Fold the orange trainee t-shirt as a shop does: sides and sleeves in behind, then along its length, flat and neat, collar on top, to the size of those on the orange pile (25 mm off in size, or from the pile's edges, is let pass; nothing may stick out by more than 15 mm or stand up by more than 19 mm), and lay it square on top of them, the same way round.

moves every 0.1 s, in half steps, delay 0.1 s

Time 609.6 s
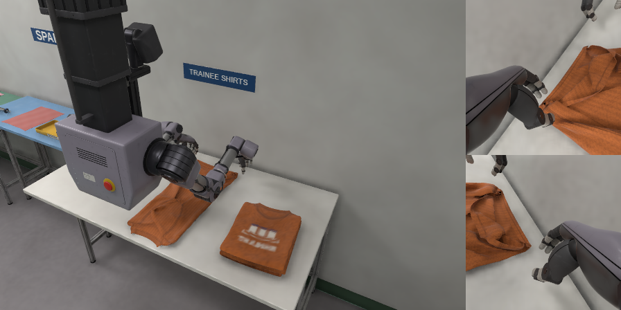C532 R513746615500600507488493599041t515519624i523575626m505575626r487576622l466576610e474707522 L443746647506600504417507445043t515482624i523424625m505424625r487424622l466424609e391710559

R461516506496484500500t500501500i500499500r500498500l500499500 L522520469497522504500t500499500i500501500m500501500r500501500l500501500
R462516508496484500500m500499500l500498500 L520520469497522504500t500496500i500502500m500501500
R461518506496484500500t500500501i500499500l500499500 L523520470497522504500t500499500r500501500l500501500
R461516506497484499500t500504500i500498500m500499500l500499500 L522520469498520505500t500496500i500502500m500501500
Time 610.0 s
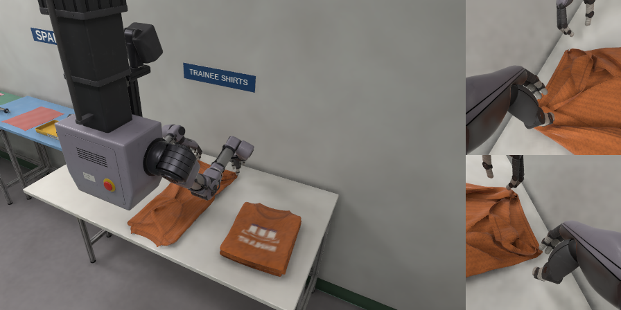C532 R504750617499600503476496597039t515520624i523574625m505574625r487574622l466575610e471706524 L448750640503600501409504459039t515480624i523426625m505426625r487425622l466425609e394710558

R461518506496484497500t500501500i500499500r500499500 L522518469500522504500t500500499i500501500r500501500l500501500
R462518508495484498500m500499500l500499500 L522520469499522503500t500501500r500501500
R465516506496486500500 L520518472497520504500t500501500
R478510505498492501500l500499500 L513510482
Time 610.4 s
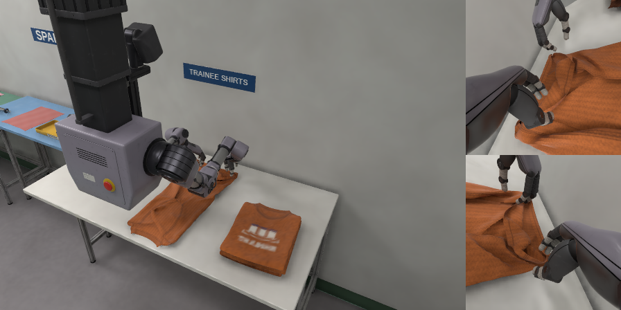C532 R496753618500600500465500594036t515521624i523572625m505573625r487573622l466574610e468705527 L452754633500600500403500474038t515480624i523427625m505426625r487426622l466425609e397709556

hold
L500500500
hold
hold
hold
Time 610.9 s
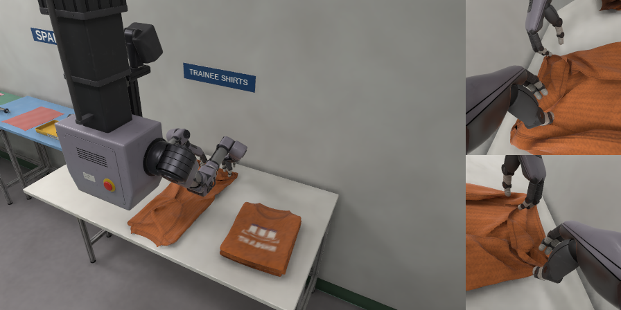C532 R495754618500600500464500593037t515521624i523572625m505572625r487573622l466574610e467704527 L453755633500600500403500475038t515479624i523427625m505426625r487426622l466425609e397709556

R502516499500498500500 L500518500500502500500
R502532499499498498500 L500534500
R502538499 L500538500
R500534500 L500534500
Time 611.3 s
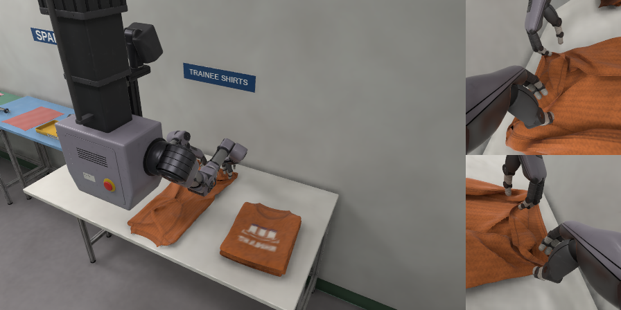C532 R496759618500600500463500593037t515521624i523572625m505572625r487573622l466574610e468704527 L453760633500600500403500476038t515479624i523427625m505426625r487426622l466425609e396709557

R500528500 L500528500
R500520500 L500520500
R500512500 L500512500
R500504500t500502500i500498500m500498500r500498500l500499500 L500504500t500499500i500502500m500502500r500502500l500502500
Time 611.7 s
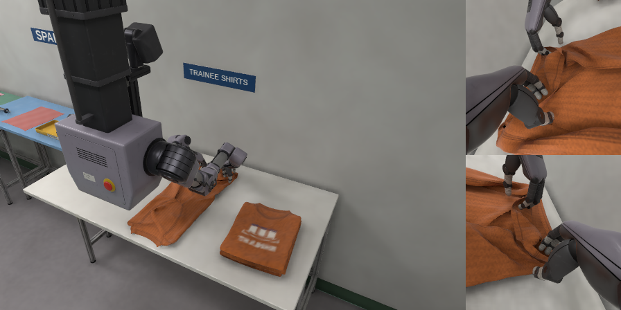C532 R496764618500600500463501593037t515521624i523572625m505572625r487573622l466574610e469704527 L453765633500600500403500476038t515479624i523427625m505426625r487426622l466425609e396709557

Rt500505500i500495500m500495500r500495500l501496500 Lt500496500i500505500m500505500r500505500l501505500
Rm500495500r500495500 L503500501m500505500r500505500
Rt500505500i499495500m500495500r500495500l501495500 Lt500496500i500505500m500505500r500505500l501505500
Rt500504500i499495500m500495500r500495500l501495500 Lt500496500i500505500m500505500r500505500l501505500
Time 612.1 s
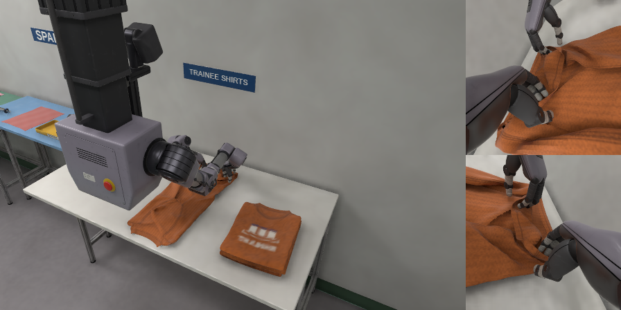C532 R496764618500600500463500593027t515526624i522567625m505567625r487568622l467569610e469704527 L453765633500600500403500476029t515476624i522432625m505432625r487431622l467430609e396709557

Rt500504500i499495500m500495500r500495500l501495500 Lt500496500i500505500m500505500r500506500l501505500
Rt500504500i499494500m500495500r500495500l501494500 Lt500496500i500505500m500505500r500506500l501505500
Rt500504500i499494500m500495500r500495500l501494500 Lt500496500i500505500m500505500r501506500l501505500
Rt500504500i499494500m500495500r500495500l501494500 Lt500496500i500505500m500505500r501506500l501505500
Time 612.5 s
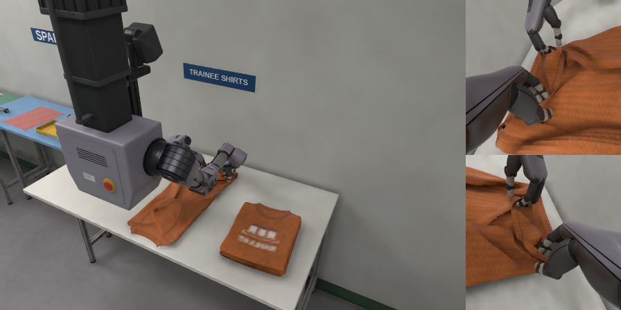C532 R496764618500600500463500593015t515531624i522561626m505561625r488561622l469562610e469704527 L453765633500600500403500476018t515471624i522438625m505438625r488438622l469437609e396709557

Rt500505500i499494500m500495500r500494500l501494500 Lt500496500i500505500m500505500r501506500l501505500
Rt500505500i499494500m500495500r500494500l501494500 Lt500496500i500505500m500505500r501506500l501505500
Rt500505500i499494500m500495500r501494500l501494500 Lt500496500i499505500m500505500r501506500l501505500
Rt500505500i499493499m500494500r501494500l501494500 Lt500495500i499506500m500505500r501506500l501505500
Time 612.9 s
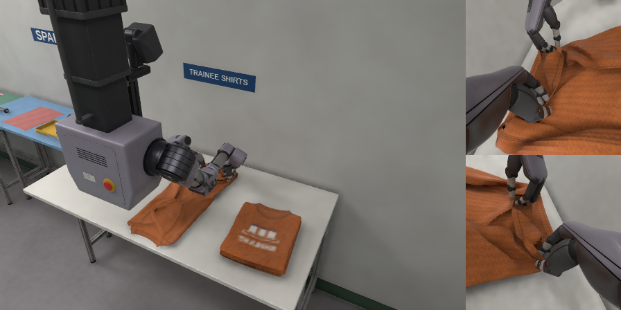C532 R496764618500600500463500593003t515536625i521554626m505555626r489554622l470555610e469704527 L453765633500600500403500476008t515466624i521444626m505444626r489446622l470443609e396709557

Rt500505500i499493499m500494500r501494500l501494500 Lt500495500i499506500m500506500r501506499l501506500
Rt500506500m500494500r501494500l501495499 Lt500495500i499506499m500506500r500505499l501506500
Rt500508499m500495499 Lt500495500i499506499m500506500l501506500
Rt501507498m500498499 Lt500494500r500502500
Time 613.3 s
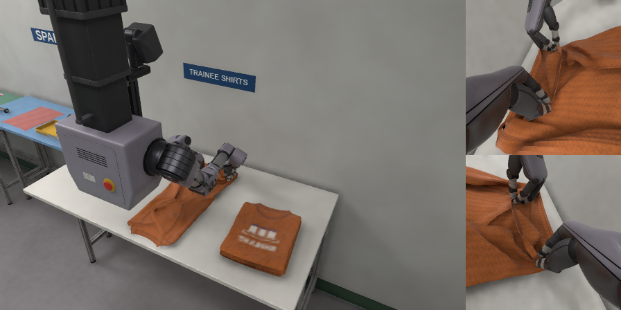C532 R496764618500600500463500593000t514538626i521549625m505550627r489547622l472549609e469704527 L453765633500600500403500476000t515463625i521448626m505450626r489452621l471450610e396709557

Rt503519493i499491496m500494497 Lt500493499m500503499
Rt504530487i499484493m500491495 Lt500494498
Rt505535483i498481491m500489494 Lt502482493i499510496m500506497
Lt504471487i499516493m500509495
Lt505465483i498519491m500510494
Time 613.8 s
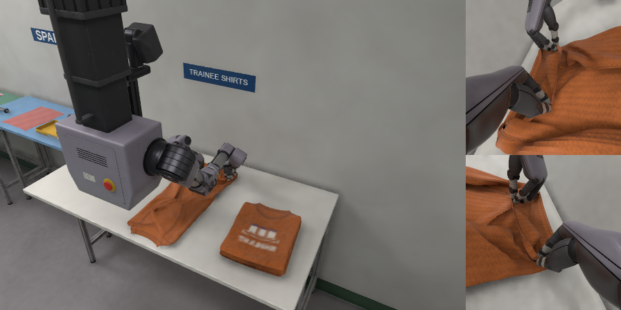C532 R496764618500600500463500593000t513541625i521548625m505549626r489547622l472548609e469704527 L453765633500600500403500476000t514462625i521450625m505452626r489453621l472452610e396709557

hold
Lt506466484
hold
hold
hold
